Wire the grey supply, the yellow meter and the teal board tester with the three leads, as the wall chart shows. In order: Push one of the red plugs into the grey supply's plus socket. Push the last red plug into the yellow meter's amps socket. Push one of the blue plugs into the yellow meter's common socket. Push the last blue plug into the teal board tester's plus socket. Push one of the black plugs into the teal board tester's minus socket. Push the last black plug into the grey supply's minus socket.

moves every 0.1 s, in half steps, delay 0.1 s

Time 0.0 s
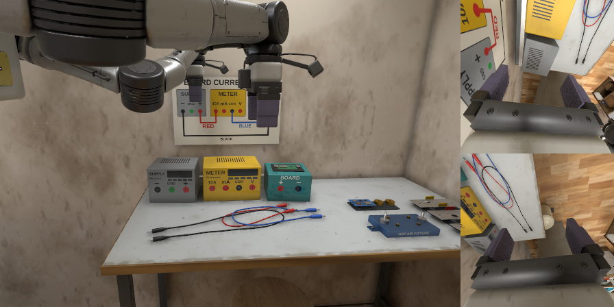C516 R516524386500600500509500400094e466486322 L470520484500600500509500400094e448506412

hold
R500496500 L500496500
R500484500e500484500 L500484500e500484500
R500468500e500468500 L500468500e500468500
R502452499e500454500 L501452502e500454500
R502444499e500448500 L500444500e501450502
R500446500e500448500 L500446500e501448502
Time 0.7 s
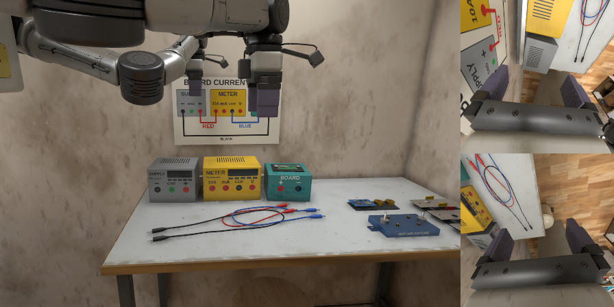C516 R516518386500600500509500400094e466481322 L470514484500600500509500400094e448500412

R500448500e500448500 L500448500e500450500
R500452500e500452500 L500452500e500452500
R500452500e500452500 L500454500e500452500
R500454500e500454500 L500454500e500452500
R498456501e500454500 L500454500e500454500
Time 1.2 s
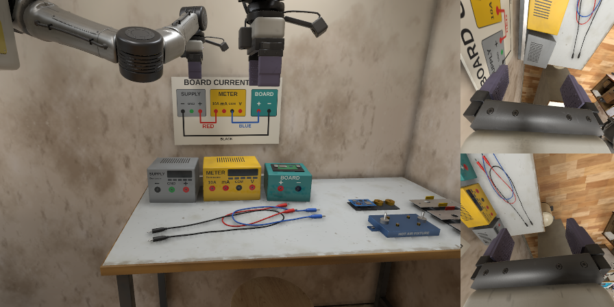C516 R516506386500600500509500400094e466468322 L470501484500600500509500400094e448487412

R500462500e500458500 L500460500e499458498
R500474500e500468500 L500476500e498468497
hold
hold
hold
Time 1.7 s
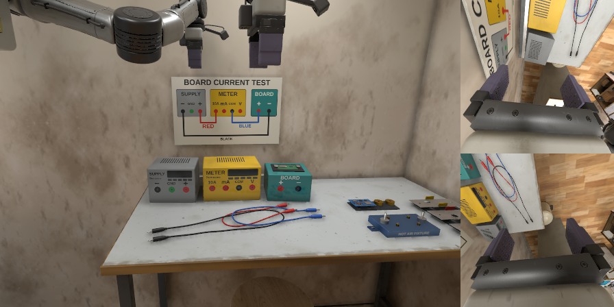C516 R516496386500600500509500400094e466459322 L470492484500600500509500400094e448478412

hold
hold
R499512491501506504500 L497502500
R495528479500512510500 L494506502500498497500
R489554459500524522500 L488512504502496496500e492520499
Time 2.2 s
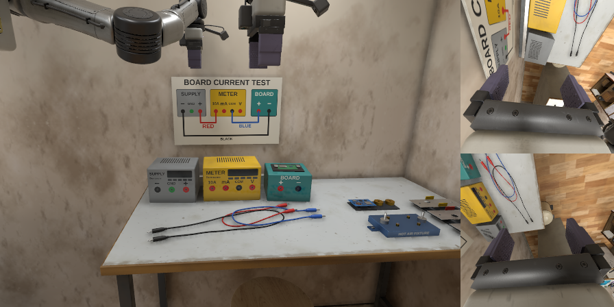C516 R516497386499600500508500400094e466459321 L470492484500600500509500400094e448479412

R482572449499534530500 L483516504504494495500e489526498
R475582444500538534500 L482520505504494495500e488528501
R471580445500540534500 L482520505503494493500e488528496
R468578447500542534500 L481520504503494493500e487530499
R463580448498544536500 L481522504504494492500e483532497
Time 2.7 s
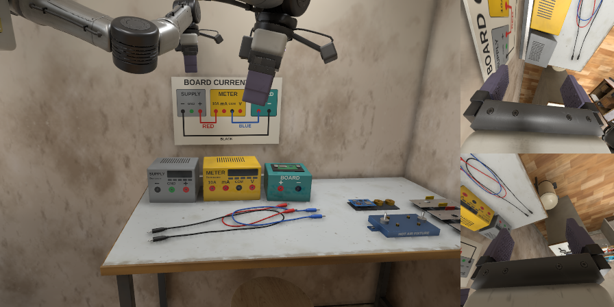C516 R512512375478597503484499401094e464470314 L467496485504600502513502401094e445484412

R460578453499544537500 L481522504504494492500e483532497
R457574457501544536500 L478522503504494492500e482532495
R456570462500544534500 L480522502504494495500e482532498
R457566467500544534500 L481520501504494495500e482532498
R458562471500544534500 L482520503504494495500e482530498
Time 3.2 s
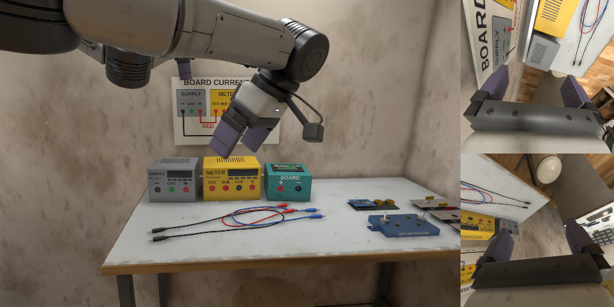C516 R501534362450585519446487417094e458485305 L461502486511599507519505402094e441493411

R460556477500540532500 L484516501504496495500e483526497
R474536487499526520500 L491510501
hold
hold
hold
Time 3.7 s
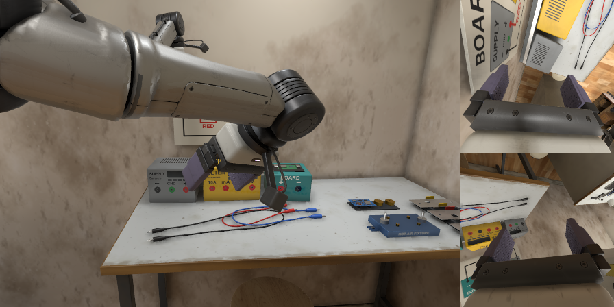C516 R493545357441573534430473434094e452494300 L458506486514599509522506403094e438498411

R499500498
hold
L502498506503502498500e495510506
L505496511510506498500e488524514
L507496517517510496500e479538519
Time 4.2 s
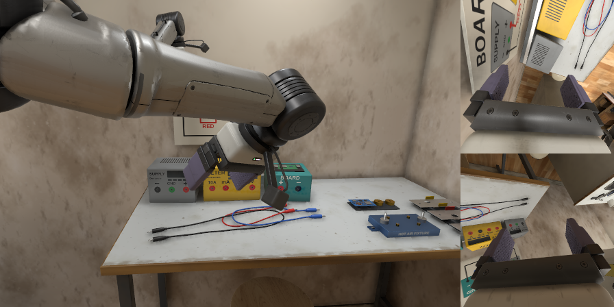C516 R493545357441573534430473434094e452494299 L458505487514599510522507403094e438498411

L511496519521514495500e473548524
L515496519525520494500e463556531
L519498513529526497500e452564536
L524502503530532498500e442570539
L528508490530540498500e429574542
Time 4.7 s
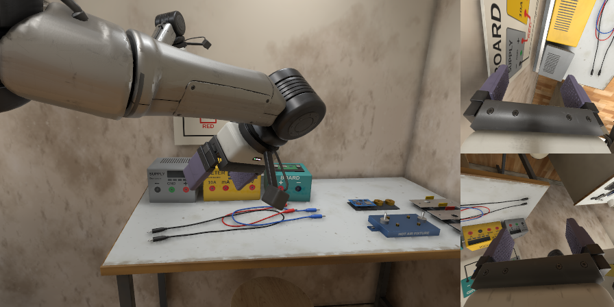C516 R493545357441573533430473434094e453494299 L461504491520594526508525404094e430511418

L530520474530546501500e419574545
L528534453528552505500e407574545
L525552434523558508500e400570546
L515568414518564512500e393562546
L502584398511564516500e387554545
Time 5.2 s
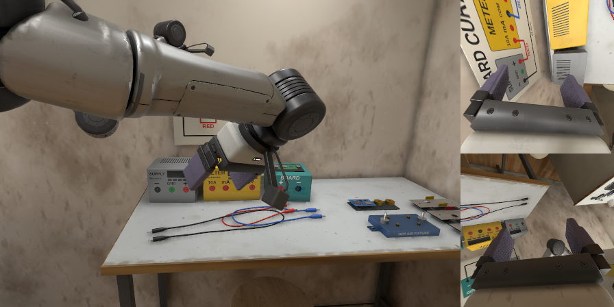C516 R493545357441573533430473434094e453494299 L469511482532587539469548418094e409529429

L482598388505564521500e386544543
L465608383500564524500e387534540
L446608381496560525500e390526538
L432604386491554526500e398516535
L422594396490548527500e409510530
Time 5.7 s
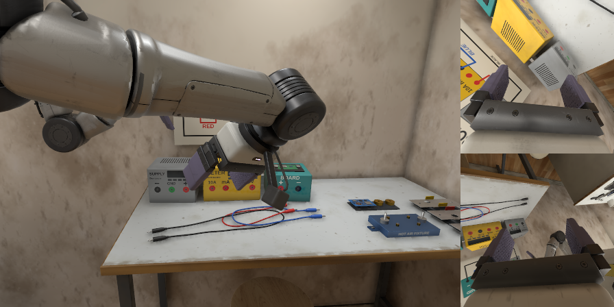C516 R493545357441573533430473434094e453494299 L464533457534590526426543448094e380540440

L421580411490542524500e422504525
L428564428491534521500e436502520
L441546446491524516500e454500515
L460528464494516512500e471498511
L481514484
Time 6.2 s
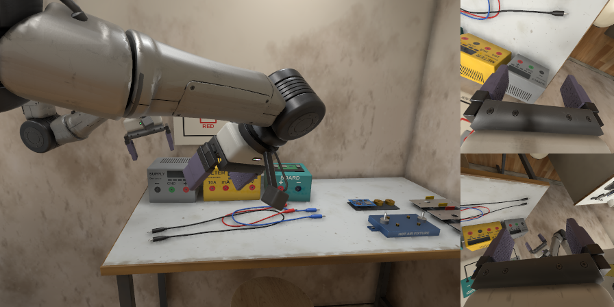C516 R493545357441573533430473434094e453494299 L444555433520598508405521478094e362541446

L495504496
hold
hold
hold
R492508486499508506500
R483516468499516513500
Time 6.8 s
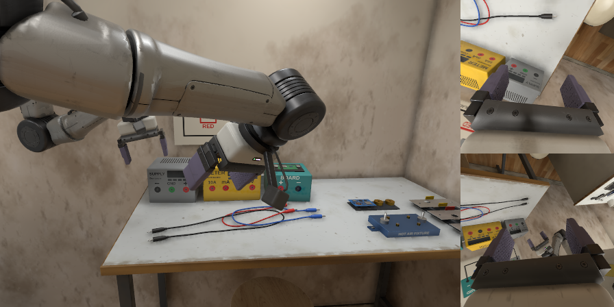C516 R493545357441573534430473434094e452494299 L441556431518598506404519481094e360541447

R468526447498526521500
R458530439498532528500
R450532435497538534500
R448530436495540535500
R449526441495540535500
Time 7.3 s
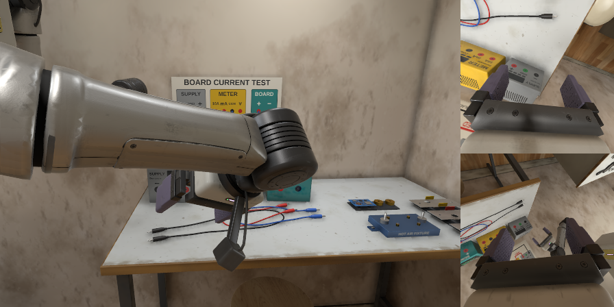C516 R483552343437560549423455455094e444500287 L442556431518598506404519481094e360541447

R451522447495540535500
R453518457497540534500
R454516462497540534500
R457514467498540536500
R461510471498540536500
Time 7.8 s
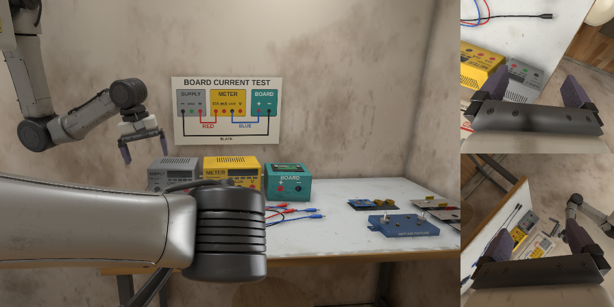C516 R471557331442543569430431484094e430505271 L442556431518598506404519481094e360541447

R465508478497540534500
R467506481497542534500
R472506485497542534500
R476504490498540536500
R479504495498540536500
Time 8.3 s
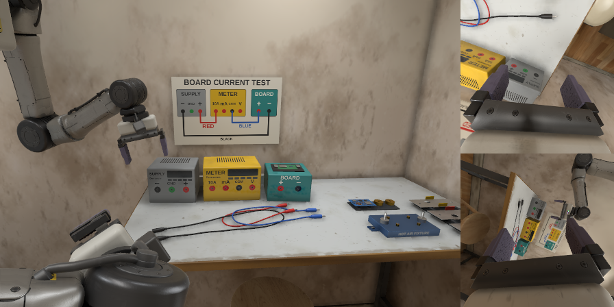C516 R462559326460530586453412508094e415507260 L441556431518598506404518481094e360541447

R483504497498540536500
R486504498498540536500
R488502501498540536500
R491504504498540536500
R493506505498540536500
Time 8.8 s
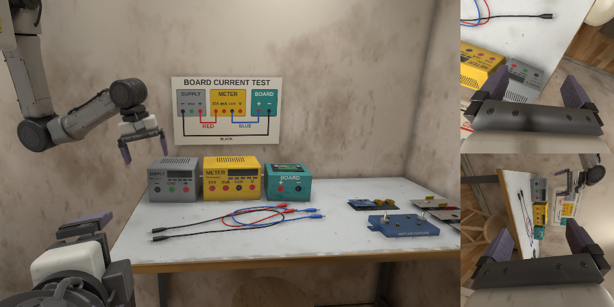C516 R459559326482522596484403520094e404507253 L442556431518598506404519481094e360541447

R496506505500540534500
R499506506500538534500
R500508507499538537500
R501508509499540537500
R500510510501540536500
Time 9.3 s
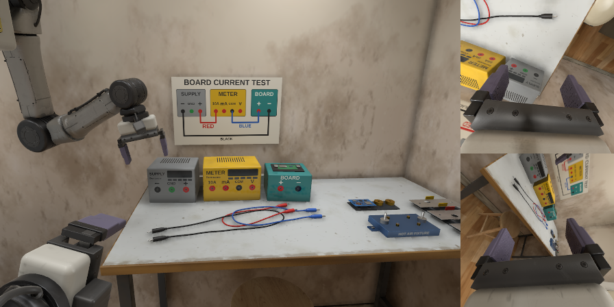C516 R458561328511522597527405518094e395506248 L442556431518598506404519481094e360541447

R498512511500538534500
R498514511498538536500
R497514510499538537500
R497514510499538537500
R494516509499538537500
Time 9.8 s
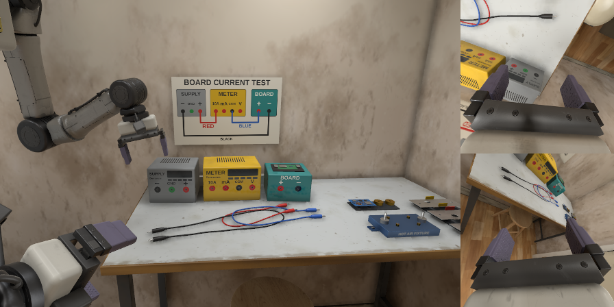C516 R458565330535530589559420503094e390505246 L442556431518598506404519481094e360541447

R492516510499540537500
R490518510500540539500
R487518509500540539500
R486516508499538537500
R480514507496538537500
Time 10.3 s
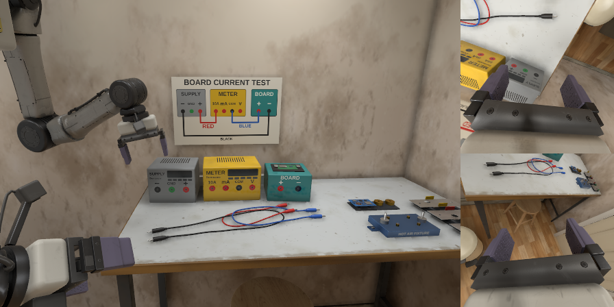C516 R455569333551545573580444478094e387505246 L442556431518598506404519481094e360541447

R477514506496536537500
R473512504496536537500
R471510503496538537500
R467508501496538537500
R463508499496538537500
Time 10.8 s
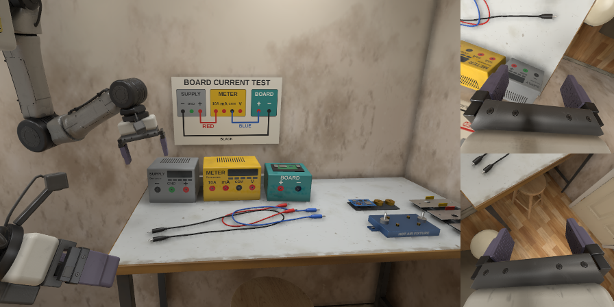C516 R449572334555564554582470452094e385506246 L442556431518598506404519481094e360541447

R461504496495538538500
R455502495494538536500
R451498493492538537500
R447496491491536536500
R452492487491534533500
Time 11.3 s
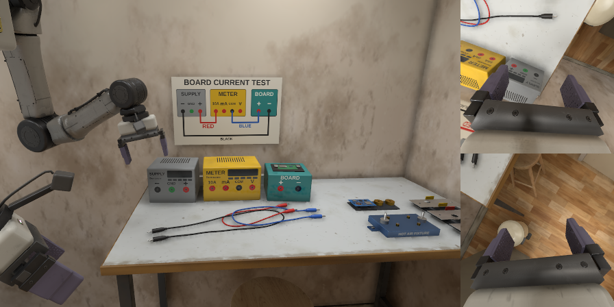C516 R437572333545583533568492427094e381509248 L441556431518598506404519481094e360541447

R455492488492530530500
R467492491493522522500
R479494495495514513500
R490498497
hold
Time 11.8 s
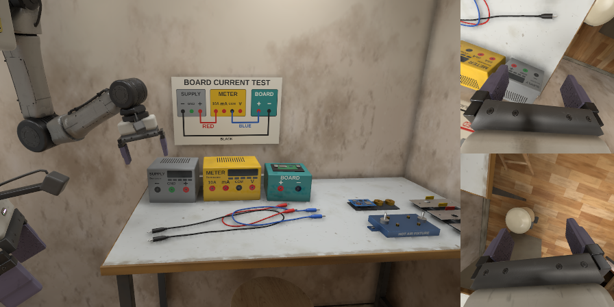C516 R429571331533592520553500415094e378511249 L441556431518598506404519481094e360541447

hold
R500500500
hold
B503500505
B507500515
B513500527
B519499538
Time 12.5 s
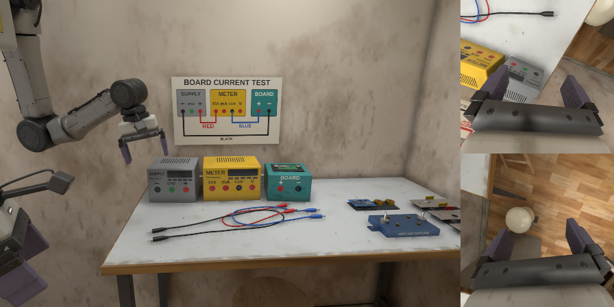C516 R431571332532592520554500416094e381511250 L442556433517598507404518479094e360541447

B525499548
B530498557
B534496565
B538494572
B541492577
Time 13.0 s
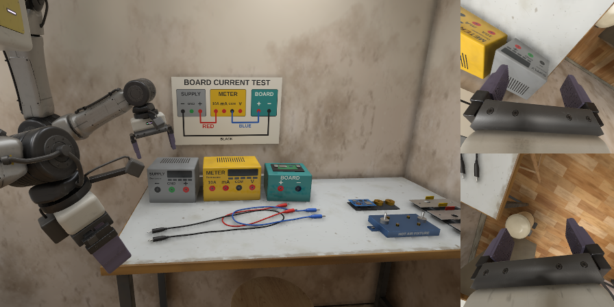C516 R452571348528592526569500428094e416511257 L444556449516598510410519461094e360541447

B543489581
B543486584
B543483584
B541481584
B539479581
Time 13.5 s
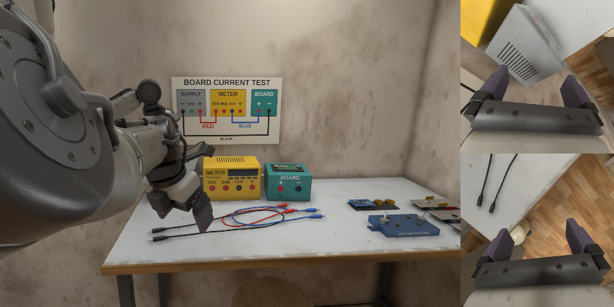C516 R478571371520592533586500449094e471511276 L443556466513598514423519439094e363541443

B536478578
B532478572
B527479566
B522481558
B518483548
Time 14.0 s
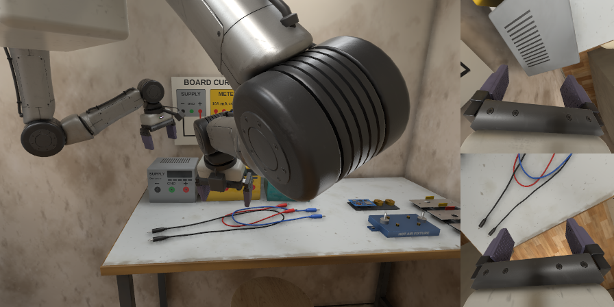C516 R499571398510592537597500475094e516511302 L439556479509598517444519419094e368541434

B513486538
B509490527
B505495516
hold
hold
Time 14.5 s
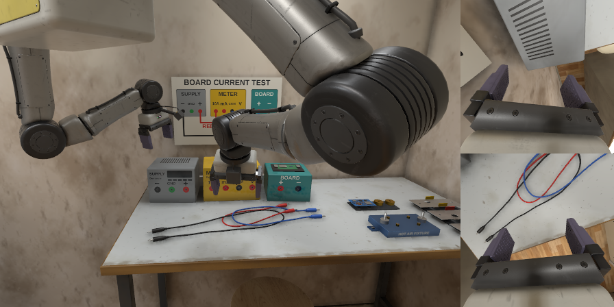C516 R505571407506592538599500486094e534511316 L436556481507598518453519414094e371541428

hold
hold
hold
R513508515500510500460
R527516532498522501460
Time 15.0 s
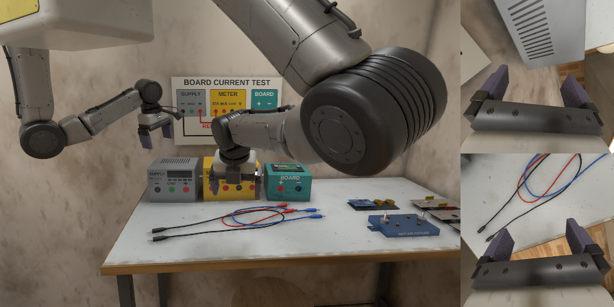C516 R504571407506592538599500485094e534511316 L435556481507598518453519414094e371541428

R545524554498534501460
R556528566496544501500
R562534574496550501460
R564534577497550502460
R564536577498550501460
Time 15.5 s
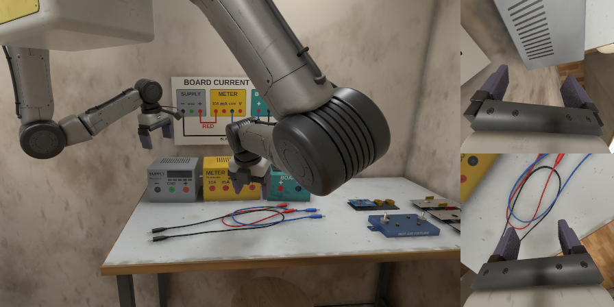C516 R516577420516593532590500456069e529521327 L435556481507598518453519414094e371541428

R566534576497552502468
R563534576497552502500e474534592
R563534576497552502500e477526597
R559532571498548501500
R553530565498544501500
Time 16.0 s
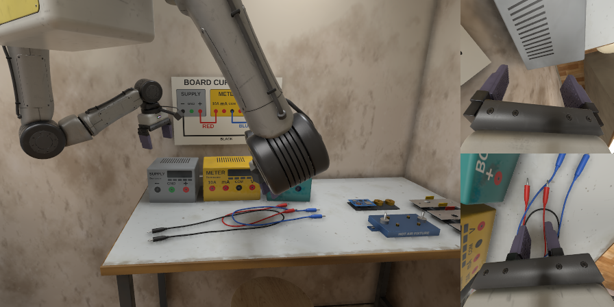C516 R534587441526595518558500418028e522530349 L435556481507598518453519414094e371541428

R540524550498534501500
R529514534500524500500
R515506514
hold
R502500499500500500500
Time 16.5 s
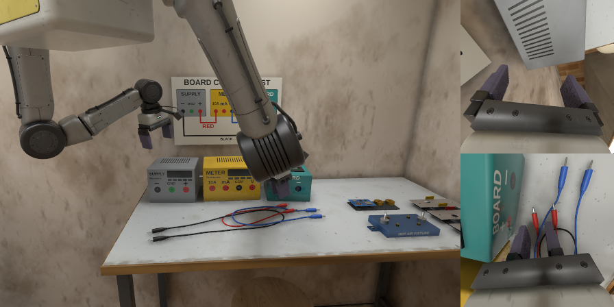C516 R542591451529595512538500408028e518532365 L435556481507598518453519414094e371541428

R500500500
hold
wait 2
R511504505508500501495
R521506509517502503500
R532510514528502505500
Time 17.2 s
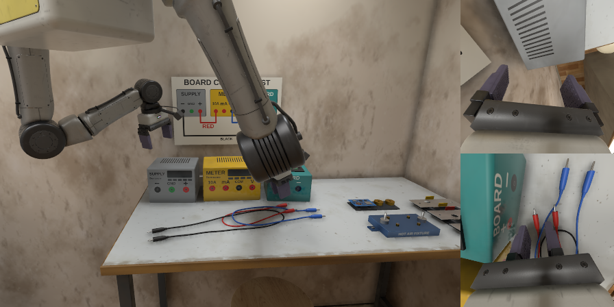C516 R543592451528595515538504407028e518532365 L435556481507598518453519414094e371541428

R535514519532502504500
R529530514525502504500
R515542507514502502500
R502540503
R498530501
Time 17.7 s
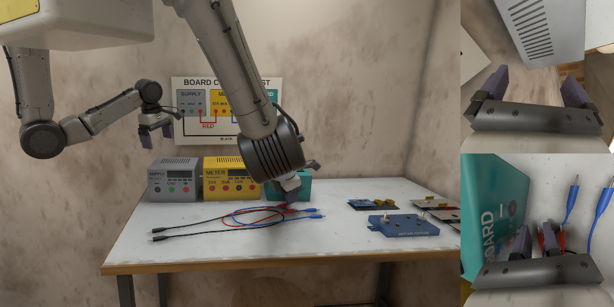C516 R549599454526591532536522409023e518532363 L435556481507598518453519414094e371541428

R493516497494498499500
R487508495488494496500
R480506492483492497500
R477506492482492498500
R476506490482494498500
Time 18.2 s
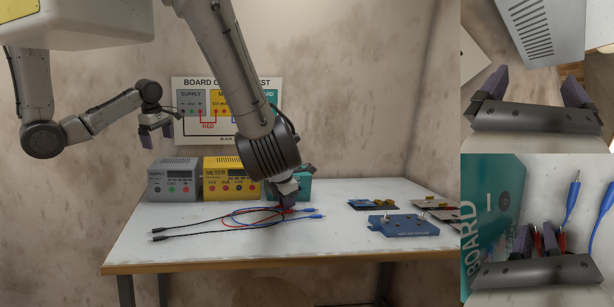C516 R547602453526593526540514409023e517533366 L436556481507598518453519414094e371541428

R476506490483494497500
R479504491483494497500
R483504493486496498500
R489502495492498499500
hold
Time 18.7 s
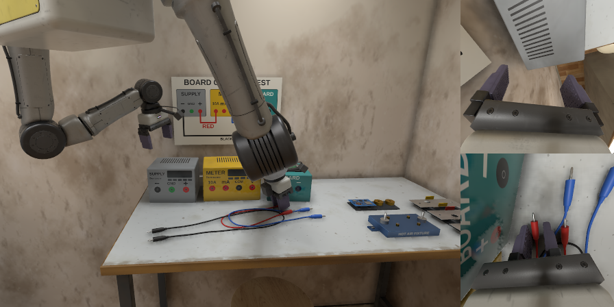C516 R542603451528595514544500410023e516533368 L436556481507598518453519414094e371541428

hold
R500502500
R500502500500500500477
hold
hold
